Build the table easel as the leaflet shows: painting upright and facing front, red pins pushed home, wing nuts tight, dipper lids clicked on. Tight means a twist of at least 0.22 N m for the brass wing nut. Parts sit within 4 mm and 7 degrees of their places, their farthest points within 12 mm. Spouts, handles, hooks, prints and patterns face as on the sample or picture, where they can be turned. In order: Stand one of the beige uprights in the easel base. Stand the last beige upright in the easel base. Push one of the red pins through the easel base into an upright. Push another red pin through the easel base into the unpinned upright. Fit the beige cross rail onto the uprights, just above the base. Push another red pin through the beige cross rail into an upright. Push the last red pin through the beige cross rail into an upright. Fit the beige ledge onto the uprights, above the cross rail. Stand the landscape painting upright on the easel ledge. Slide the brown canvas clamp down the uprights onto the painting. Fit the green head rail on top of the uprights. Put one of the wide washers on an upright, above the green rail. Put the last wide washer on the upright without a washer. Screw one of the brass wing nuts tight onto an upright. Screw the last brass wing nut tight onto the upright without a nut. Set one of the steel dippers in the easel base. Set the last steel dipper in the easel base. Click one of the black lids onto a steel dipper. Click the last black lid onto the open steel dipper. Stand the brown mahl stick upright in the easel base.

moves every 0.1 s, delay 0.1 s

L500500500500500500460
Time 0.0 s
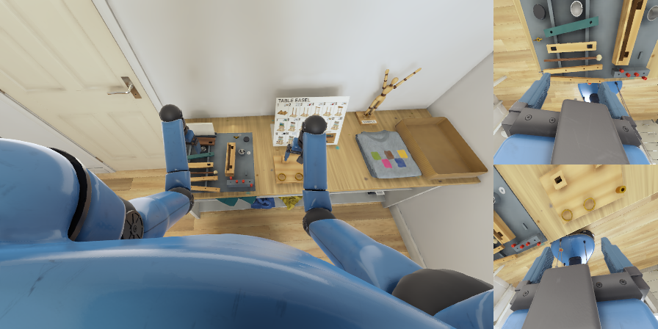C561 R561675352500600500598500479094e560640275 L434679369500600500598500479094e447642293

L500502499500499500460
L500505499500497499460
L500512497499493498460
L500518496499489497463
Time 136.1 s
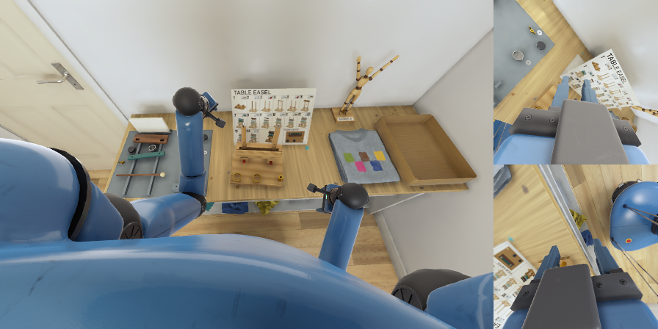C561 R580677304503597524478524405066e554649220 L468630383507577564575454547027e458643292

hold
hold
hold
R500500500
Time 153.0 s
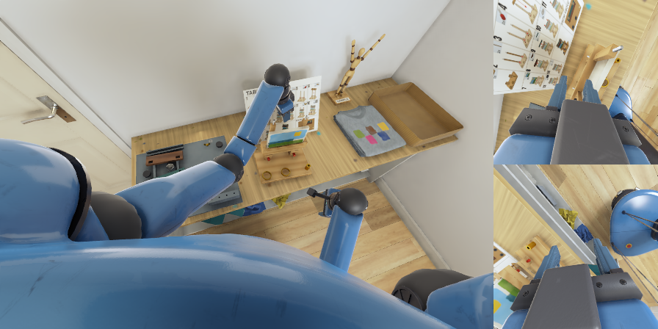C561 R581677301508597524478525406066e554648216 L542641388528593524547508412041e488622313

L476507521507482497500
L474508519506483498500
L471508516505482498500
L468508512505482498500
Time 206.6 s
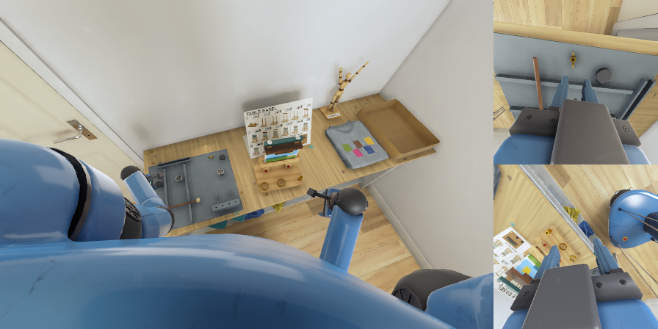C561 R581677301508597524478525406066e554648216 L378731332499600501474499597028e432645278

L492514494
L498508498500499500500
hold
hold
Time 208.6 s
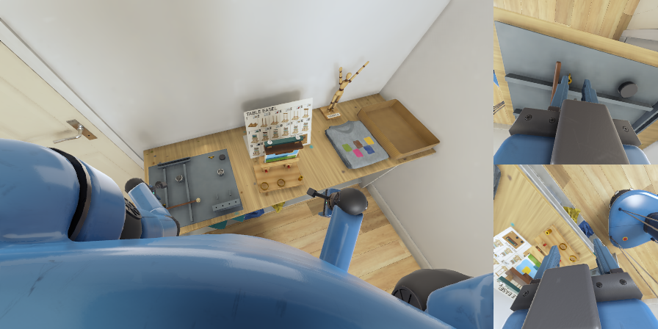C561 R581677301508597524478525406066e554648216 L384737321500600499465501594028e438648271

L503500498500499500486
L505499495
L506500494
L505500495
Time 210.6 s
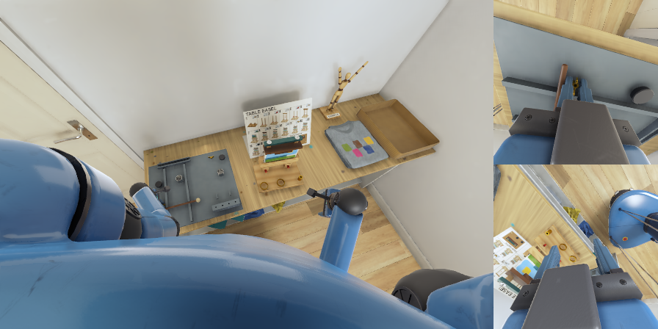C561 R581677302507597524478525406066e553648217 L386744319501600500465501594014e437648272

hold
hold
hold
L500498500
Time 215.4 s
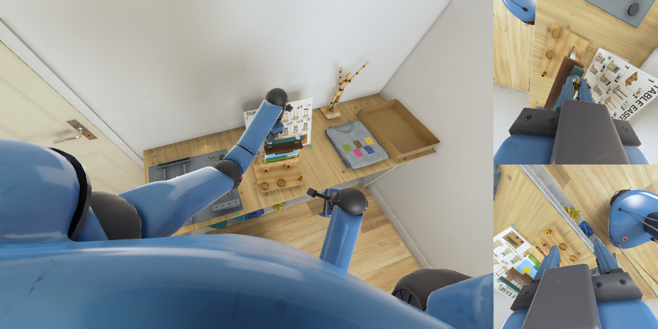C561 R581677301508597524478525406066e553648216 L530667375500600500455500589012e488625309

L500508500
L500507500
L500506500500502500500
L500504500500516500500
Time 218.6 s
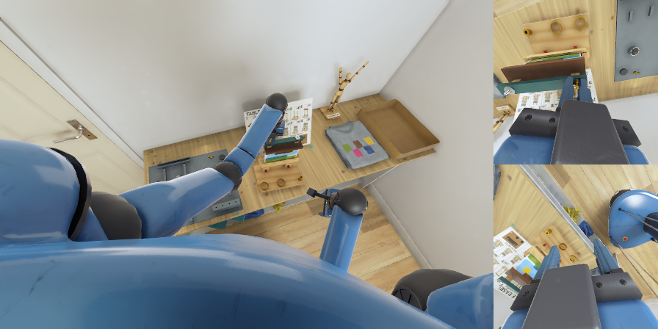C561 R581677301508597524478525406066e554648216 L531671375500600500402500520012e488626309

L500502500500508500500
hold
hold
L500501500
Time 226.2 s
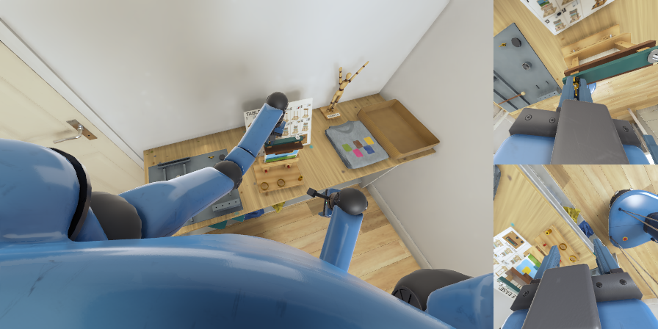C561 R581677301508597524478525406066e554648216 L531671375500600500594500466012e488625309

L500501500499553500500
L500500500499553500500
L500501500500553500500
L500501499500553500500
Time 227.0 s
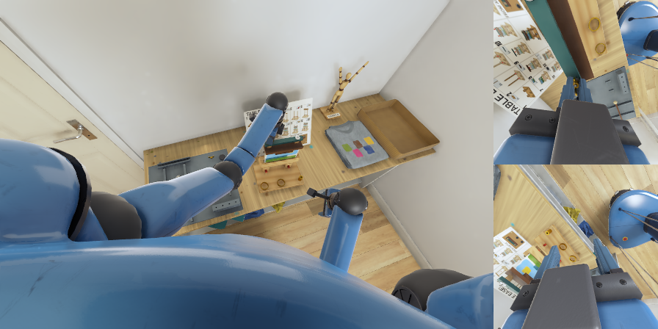C561 R581677301508597524478525406066e554648216 L531671375500600501453501412012e488626309

L500501500500553500500
L500501500500553500500
L500501500500553500500
L500501500500551500500
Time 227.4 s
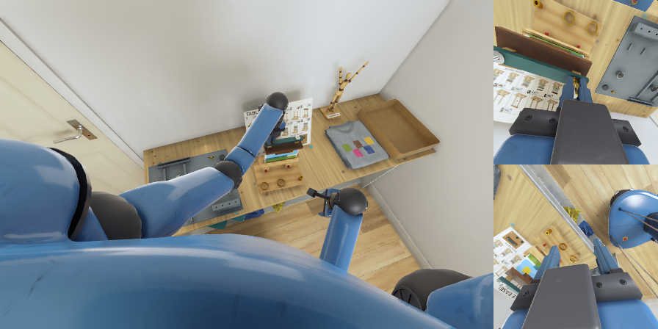C561 R581677301508597524478525406066e554648216 L531671375500600500404500473012e488625309

L500501500500542500500
L500500500500531500500
L500500500500517500500
hold
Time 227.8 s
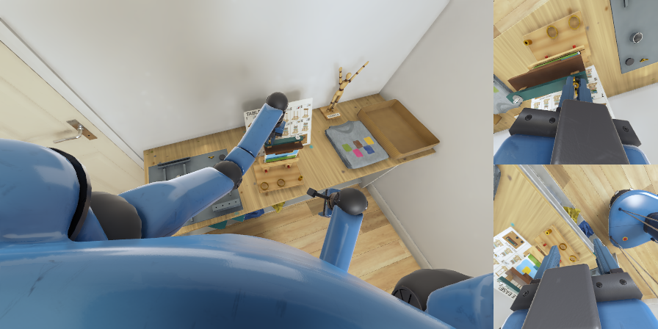C561 R581677301508597524478525406066e554648216 L531671375500600500407500536012e488626309

hold
L500500500500500500529
hold
hold
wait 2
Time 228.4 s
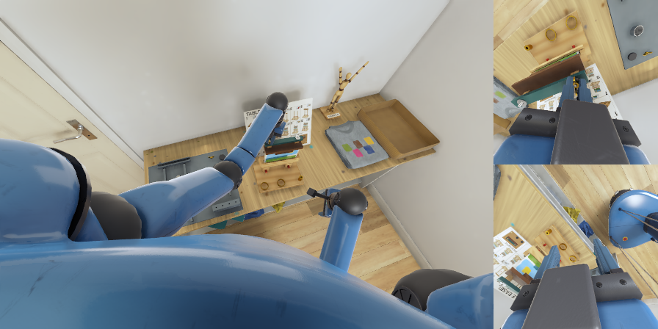C561 R581677301508597524478525406066e554648216 L531671375500600500408500540014e488625309

hold
L500500500500497500500
L500500499500485500500
L500500499500471500500
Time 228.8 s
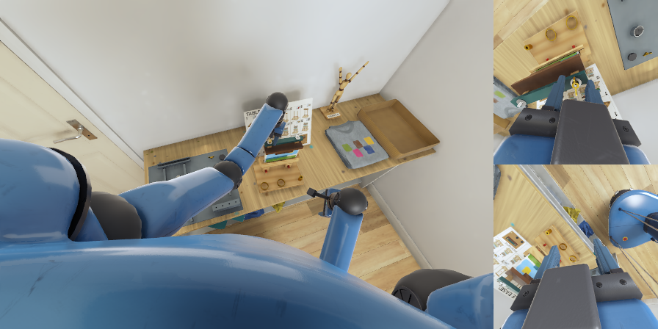C561 R581677301508597524478525406066e554648216 L531671375500600500408500538041e488625309

L500500500500459500500
L500499500500450500500
L500499500500446500500
L500500500500445500500
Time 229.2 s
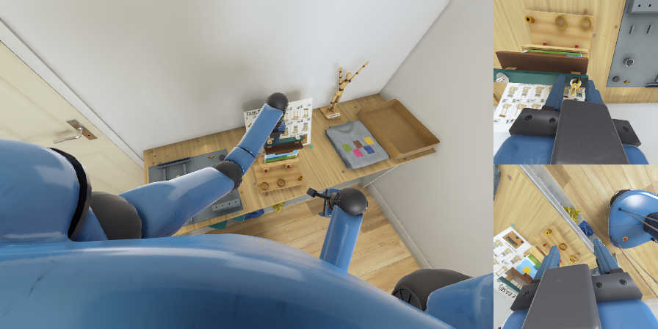C561 R581677301508597524478525406066e554648216 L531671375500600500402500481041e488625309

L500500500500445500500
L500500500500445500500
L500500500500445500500
L500500500500446499500
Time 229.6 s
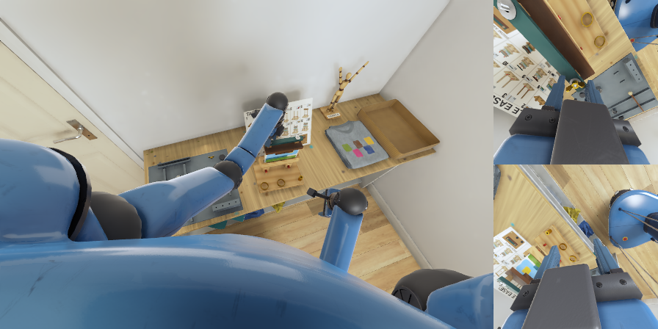C561 R581677301508597524478525406066e554648216 L531671375500600500440500420041e488625309

L500499500500445499500
L499499499499445500500
L500499499499445500500
L500500500500446500500
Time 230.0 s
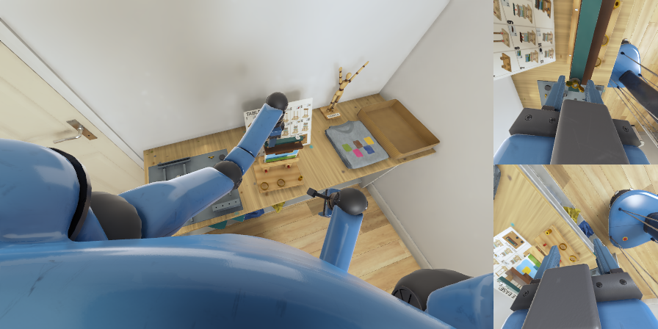C561 R581677301508597524478525406066e554648216 L531671375500600500529500404041e488625309

L500500500500445500500
L500500500500445500500
L500500500500446500500
L500500500500445500500
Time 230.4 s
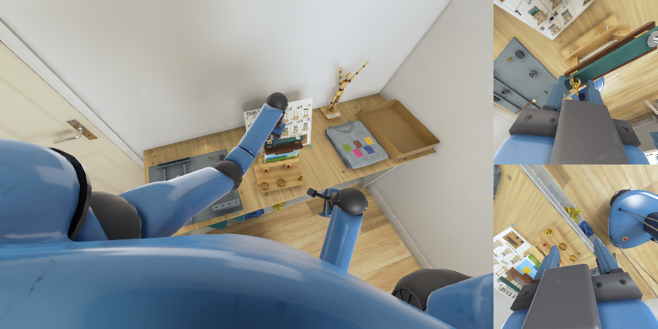C561 R581677301508597524478525406066e553648216 L531671375500600500590500457041e488625309

L500500500500445500500
L500499500500446500500
L500499499500445500500
L500500499500445500500
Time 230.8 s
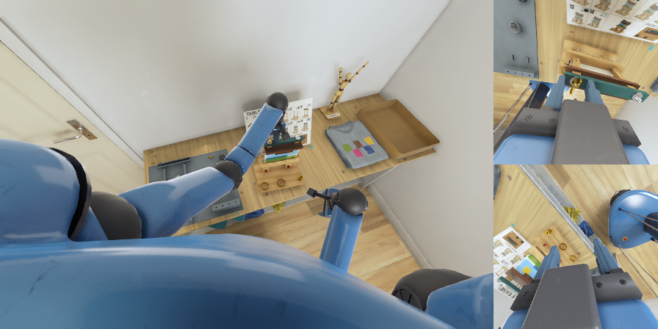C561 R581677301508597524478525406066e554648216 L531671375500600500593500538041e488625309

L500500500500445500500
L500500500500445500500
L500500500500446499500
L499500500500445499500
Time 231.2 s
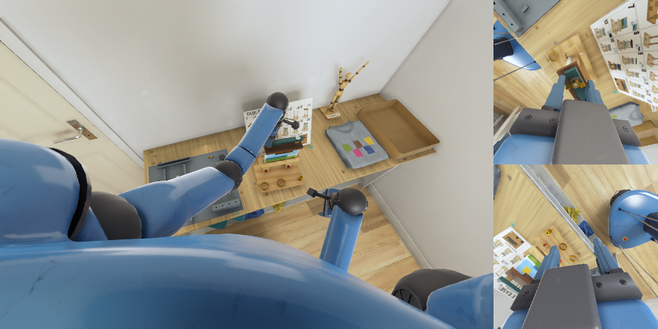C561 R581677301508597524478525406066e554648216 L531671375500600500534500594041e488625309

L499499500500445500500
L500499500500447500500
L501500500500454500500
L500500500500464500500
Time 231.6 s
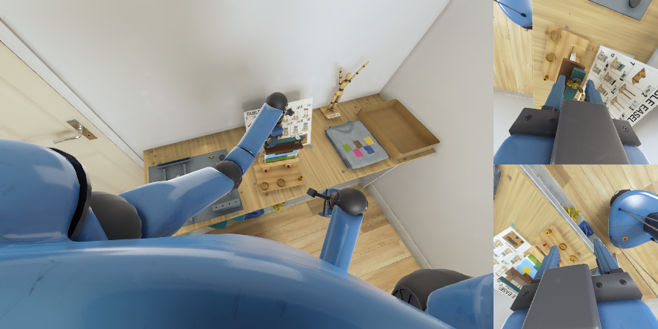C561 R581677301508597524478525406066e554648216 L531671375500600500454500589041e488625309

L500500500500480500500
hold
L500499499500499500500
L500499499500500500460
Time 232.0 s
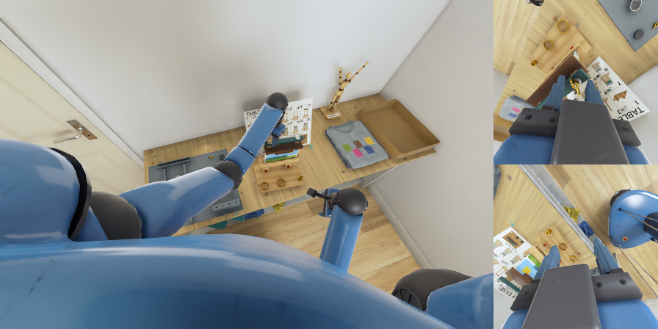C561 R581677301508597524478525406066e553648216 L531671375500600500427500568041e488625309

hold
L500500500
hold
hold
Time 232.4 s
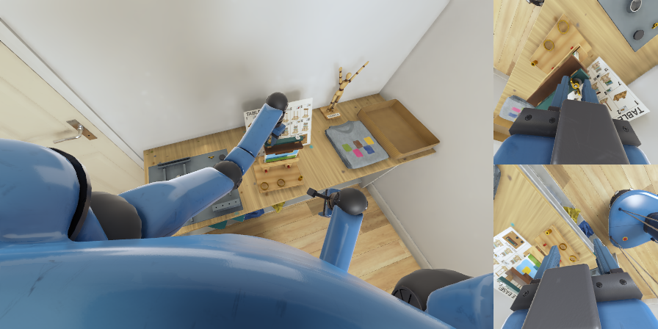C561 R581677301508597524478525406066e554648216 L531671375500600500427500568021e488625309

hold
hold
hold
L500500500500514500500
L500500500500530500500
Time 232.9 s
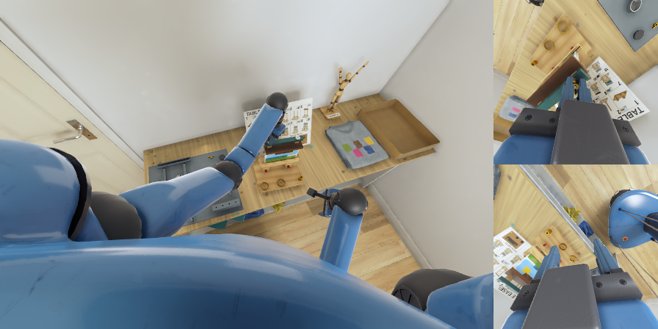C561 R581677301508597524478525406066e554648216 L531671375500600500427500568012e488625309

L500500500500543500500
L500500500500551500500
L500500500500554500500
L500500500500555500500
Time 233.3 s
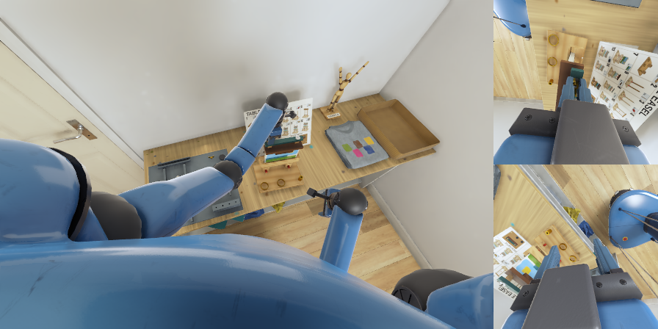C561 R581677301508597524478525406066e554648216 L531671375500600500478500598012e488625309

L500500499500555500500
L500500499500555500500
L500500499500555500500
L500500499500555500500
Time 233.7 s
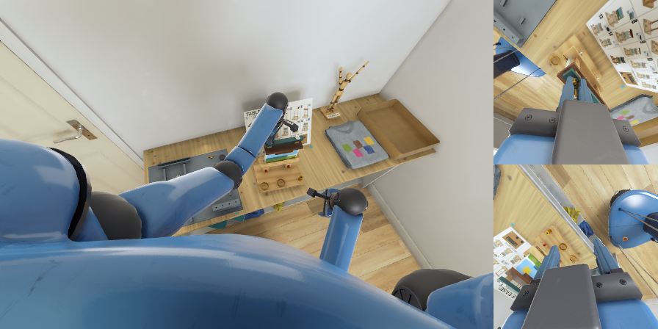C561 R581677301508597524478525406066e553648216 L531671375500600500558500581012e488625309

L500500499500554500500
L500500500499554500500
L500500500499555500500
L500500499500555500500
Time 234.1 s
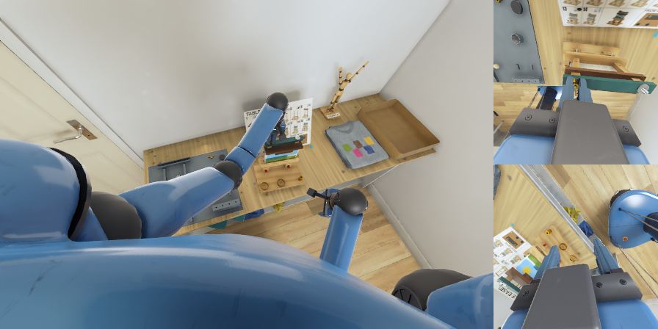C561 R581677301508597524478525406066e554648216 L531671375500600500599500512012e488625309

L500500499500555500500
L500500499500555500500
L499500500500555500500
L499500500499555500500
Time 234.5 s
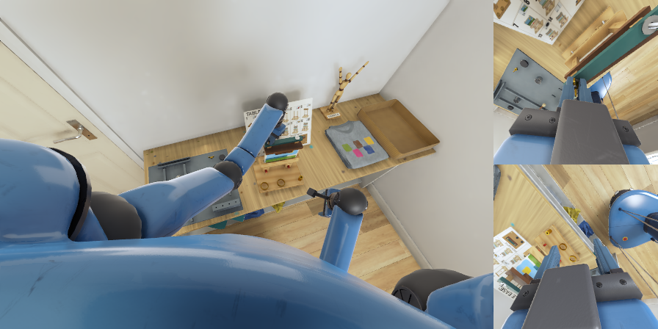C561 R581677301508597524478525406066e553648216 L531671375500600501568500427012e488626309

L500500500499555500500
L500500500500555500500
L500500499500555500500
L500500499500555500500
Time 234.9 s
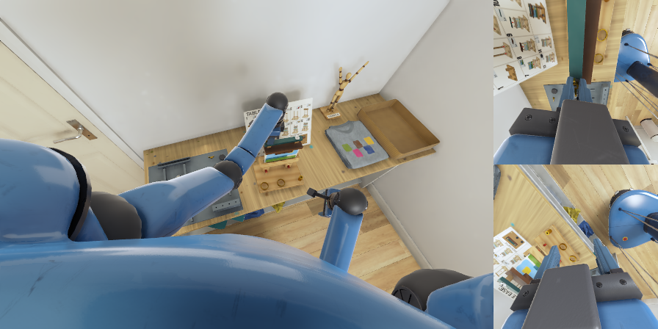C561 R581677301508597524478525406066e554648216 L531671375500600500492500400012e488625309

L500500500500555500500
L500500500500555500500
L500500500500555500500
L500500500500555500500
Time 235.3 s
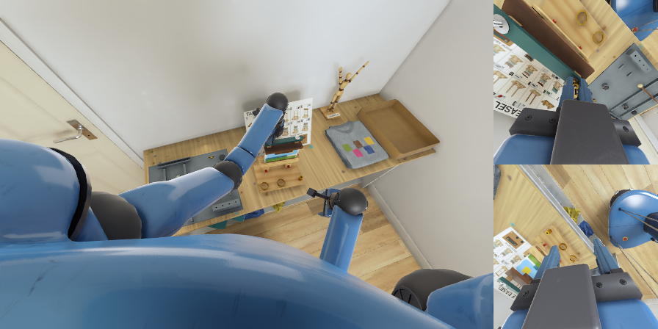C561 R581677301508597524478525406066e554648216 L531671375500600500421500439012e488625309

L500500500500555500500
L500500500499553500500
L500500500499546500500
L500500500500536500500
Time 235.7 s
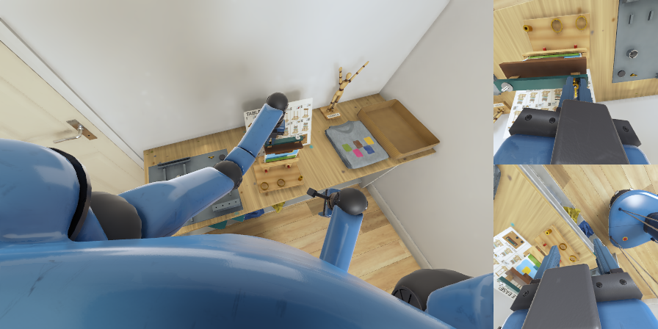C561 R581677301508597524478525406066e554648216 L531671375500600500401500515012e488625309

L500500499500521500500
hold
hold
L500500500
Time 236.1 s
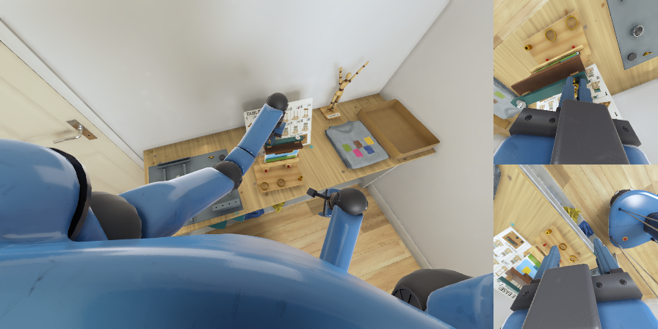C561 R581677301508597524478525406066e554648216 L531671375500600500408500540012e488626309

L500500500499500500529
hold
hold
hold
hold
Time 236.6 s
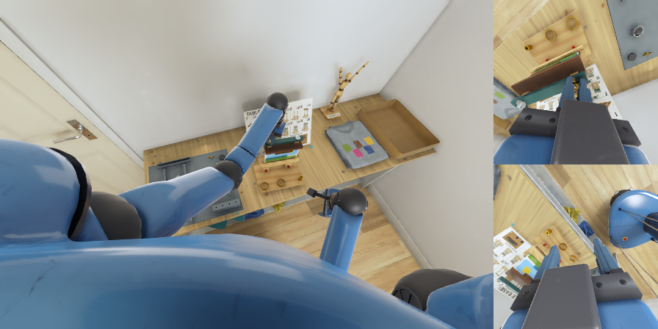C561 R581677301508597524478525406066e554648216 L531671375500600500408500540012e488625309

hold
hold
hold
L500499500500498500500
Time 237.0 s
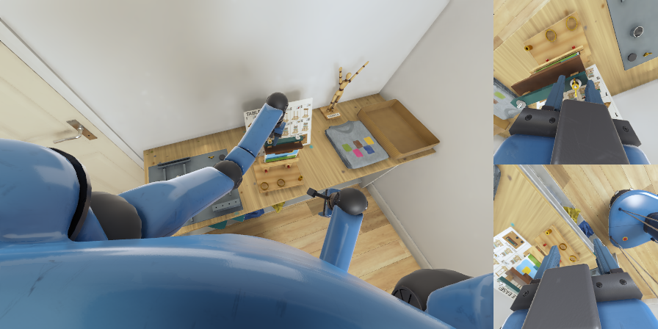C561 R581677301508597524478525406066e553648216 L531671375500600500408500540041e488625309

L500499500500486500500
L500500500500471500500
L500500500500458500500
L500500500500449500500
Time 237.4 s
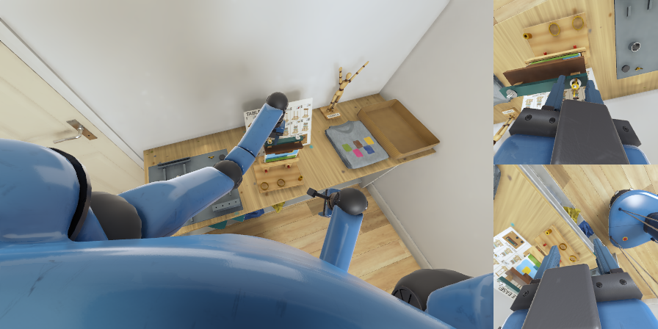C561 R581677301508597524478525406066e554648216 L531671375500600500401500510041e488625309

L500500500500446500500
L500500499500446500500
L500500499500445500500
L500499500500445500500
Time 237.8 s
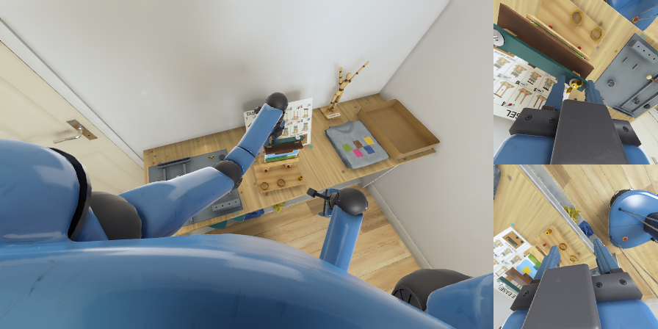C561 R581677301508597524478525406066e554648216 L531671375500600500418500443041e488625309

L500499500500446500500
L500499500500445500500
L500500500500445500500
L500500500500445500500
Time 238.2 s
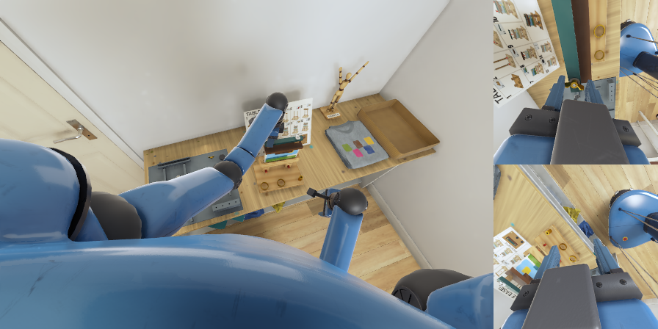C561 R581677301508597524478525406066e554648216 L531671375501600500487500401041e488625309

L499500500500445500500
L500500500500445500500
L500499500499446500500
L500499500499446500500
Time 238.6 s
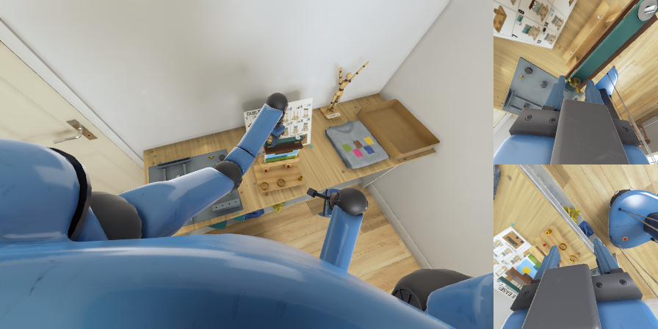C561 R581677301508597524478525406066e554648216 L531671375500600500573500431041e488626309

L500500500500445500500
L500500499500445500500
L500500499500445500500
L500500500500445500500
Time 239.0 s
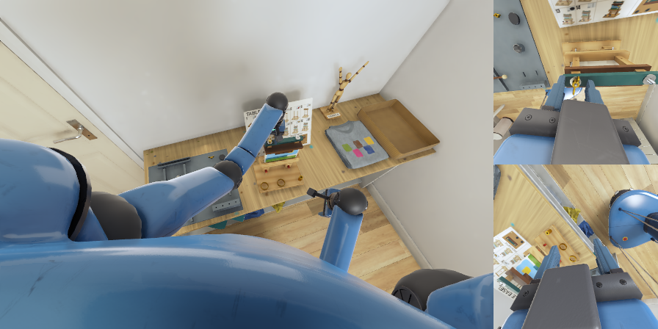C561 R581677301508597524478525406066e553648216 L531671375500600500600500508041e488625309

L500500500500445500500
L500499500500445500500
L500500500500446500500
L500500500500446500500
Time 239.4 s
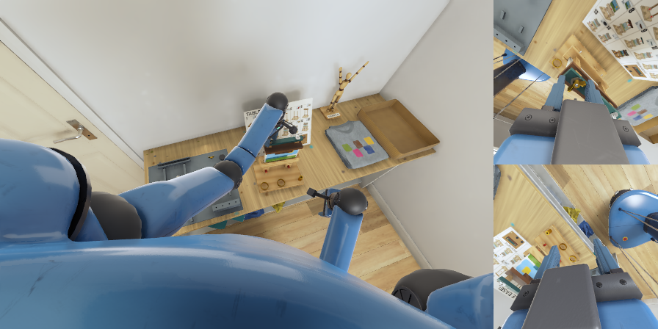C561 R581677301508597524478525406066e554648216 L531671375500600500569500572041e488625309

L499500499500445500500
L499499499500445500500
L500499500500446500500
L500500500500447500500
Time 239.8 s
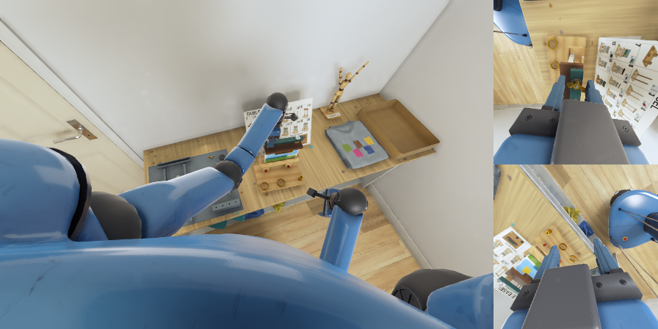C561 R581677301508597524478525406066e554648216 L531671375500600500493500600041e488625309

L500500500500454500500
L500500500500464500500
L500499500500479500500
hold
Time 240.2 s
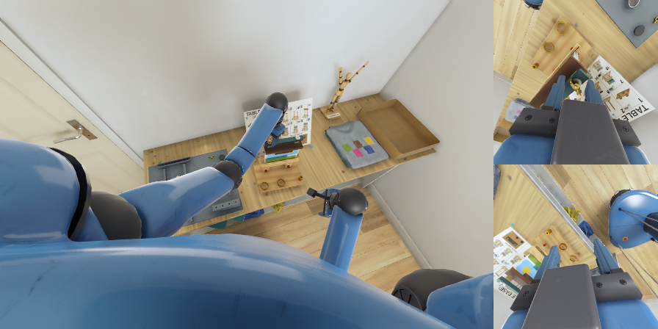C561 R581677301508597524478525406066e554648216 L531671375500600500428500570041e488625309

hold
L500500500500500500460
hold
hold
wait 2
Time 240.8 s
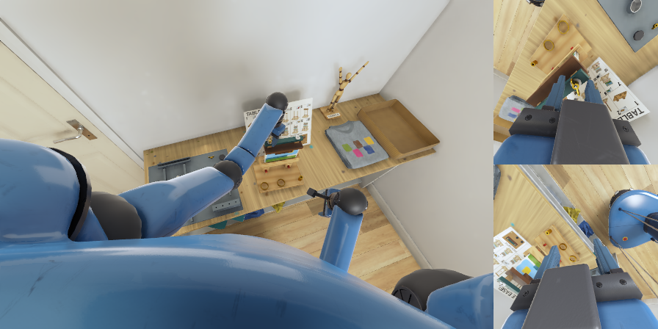C561 R581677301508597524478525406066e554648216 L531671375500600500427500568034e488625309

hold
hold
hold
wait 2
L500500500500515500500
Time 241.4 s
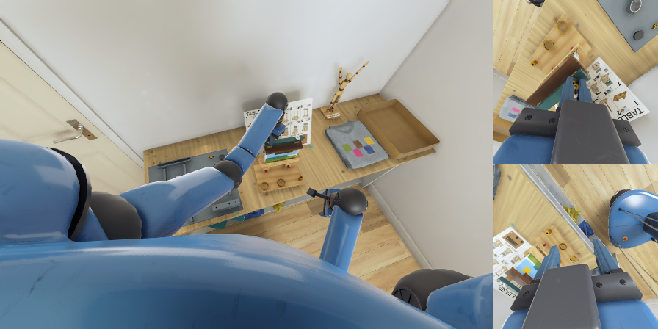C561 R581677301508597524478525406066e554648216 L531671375500600500427500568012e488625309

L500500500500531500500
L500500500500542500500
L500500500500550500500
L500500499500554500500
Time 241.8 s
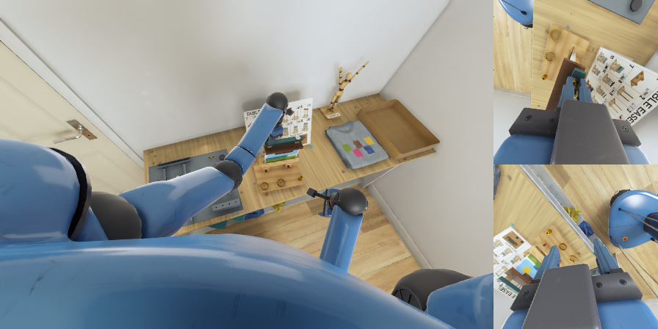C561 R581677301508597524478525406066e554648216 L531671375500600500459500591012e488625309

L501500499500555499500
L501500499500555499500
L500500500500555500500
L500500500500555500500
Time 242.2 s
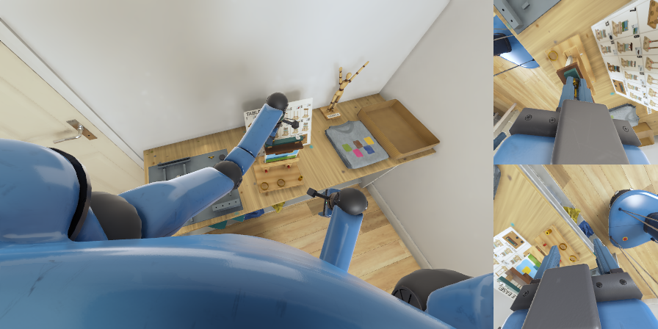C561 R581677301508597524478525406066e554648216 L531671375500600500549500587012e488625309

L500500499500555500500
L500500499500555500500
L500500499500555500500
L500500499499555500500
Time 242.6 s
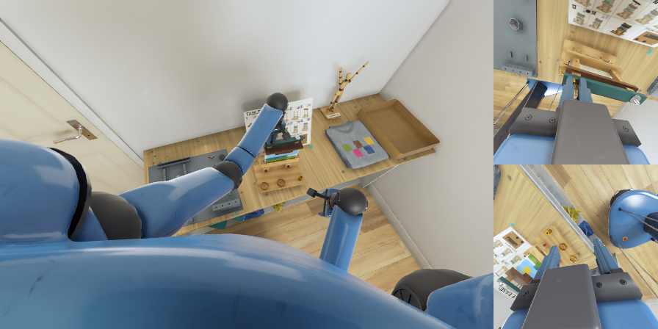C561 R581677301508597524478525406066e553648216 L531671375500600501597500523012e488626309

L500500499499555500500
L499500499500555500500
L499500499500555500500
L500500500500555500500
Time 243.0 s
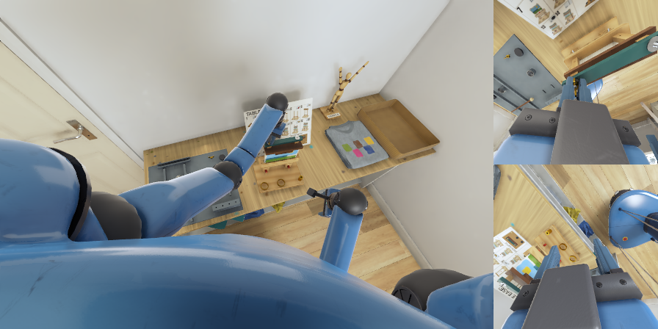C561 R581677301508597524478525406066e553648216 L531671375500600501582500443012e488626309

L500500500500555500500
L500500500500555500500
L500500500499555500500
L500500500499555500500
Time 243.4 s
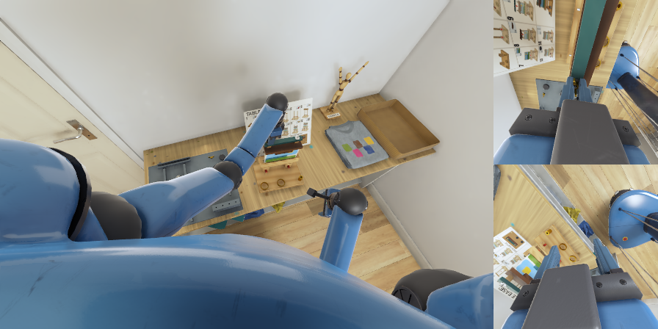C561 R581677301508597524478525406066e553648216 L531671375500600500513500401012e488626309

L499500500500555500500
L499500499500555500500
L500500499500555500500
L500500500500554500500
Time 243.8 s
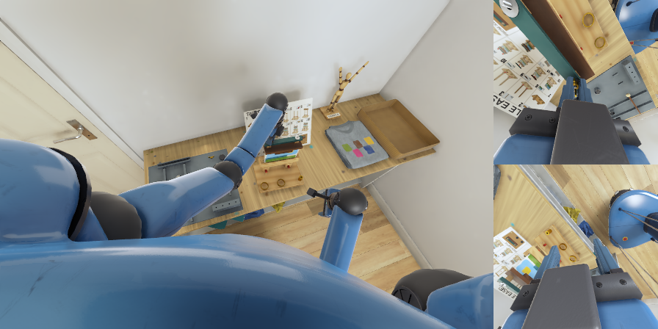C561 R581677301508597524478525406066e553648216 L531671375500600500443500418012e488626309

L500500500500555500500
L500500500499555500500
L500500500499553500500
L500500500500546500500
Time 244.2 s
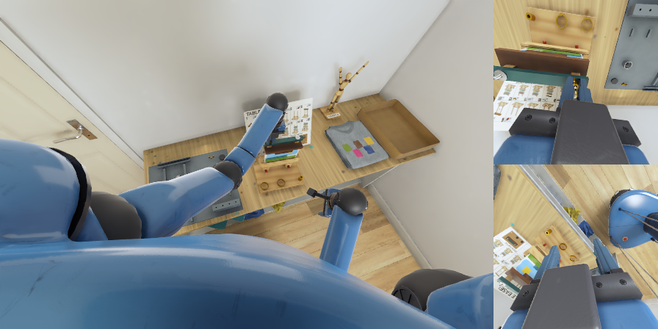C561 R581677301508597524478525406066e554648216 L531672375500600500400500496012e488625309

L500500500500536500500
L500500500500521500500
hold
hold
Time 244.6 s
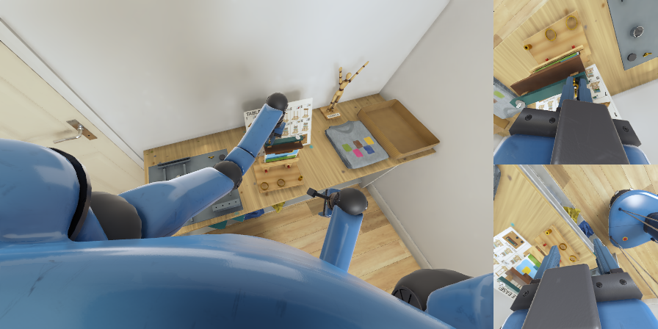C561 R581677301508597524478525406066e554648216 L531672375500600500408500540012e488626309

hold
L500500500500500500529
hold
hold
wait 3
